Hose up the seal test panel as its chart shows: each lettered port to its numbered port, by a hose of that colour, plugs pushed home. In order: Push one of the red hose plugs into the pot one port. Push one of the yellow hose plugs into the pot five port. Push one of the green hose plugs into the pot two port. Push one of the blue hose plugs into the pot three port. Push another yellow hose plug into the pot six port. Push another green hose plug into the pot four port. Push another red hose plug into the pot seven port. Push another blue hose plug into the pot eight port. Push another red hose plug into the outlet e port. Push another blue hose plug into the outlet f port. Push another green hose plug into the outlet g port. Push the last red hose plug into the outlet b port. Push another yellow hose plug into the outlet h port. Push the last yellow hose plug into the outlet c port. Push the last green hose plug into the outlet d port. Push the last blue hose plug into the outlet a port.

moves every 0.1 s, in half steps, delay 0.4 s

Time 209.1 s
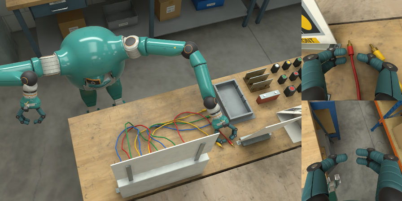C560 R360826404487582444402482496018t500482629i512517631m488517630e300803454 L610873399545557432411524462022t500520630i512481630m488481631e556813503

L502508500
Lt500502501
hold
Lt500497501i500504500m500504500
L502504500t500496501i500505500m500505500
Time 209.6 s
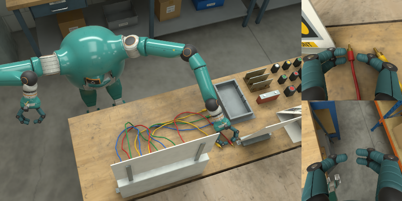C560 R360826405487582444402482496018t500482629i512517631m488517630e300802455 L611873397545557431411524462021t500519629i512481630m488481631e555813500

L504502499t500496501m500505500
Lt500496500i500505500m500505500
L501502498i500505500m500505500
Lt500497500i500505500m500505500
Lt500499500i500505500m500501500
Lt500502500i500505500
Li500505501m500499500
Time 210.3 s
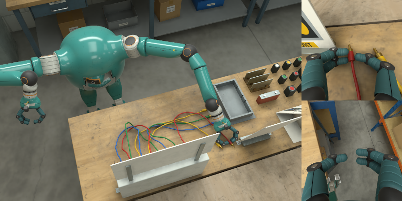C560 R360826404487582444402482496018t500482629i512517631m488517630e300802455 L611873397545557431411524462012t500515630i512486630m488486630e555813500

Lt500499499i500499500m500501500
Lt500492496i500504497m500506497
Lt500485491i500509493m500512494
Lt500483488i500513491m500516491
Lt500484489i500509494
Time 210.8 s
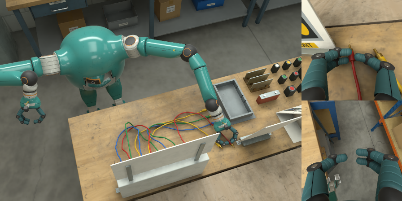C560 R360826404487582444402482496018t500482629i512517631m488517630e300802455 L611873396545557432411525462008t500515630i512493631m488487630e555813499

L502502501t500484489i500506497m500519489
L502498501m500520489
L502494501t500483489
L500474500t500485490i500504498m500519490
L499452502t500489493i500501499m500517491
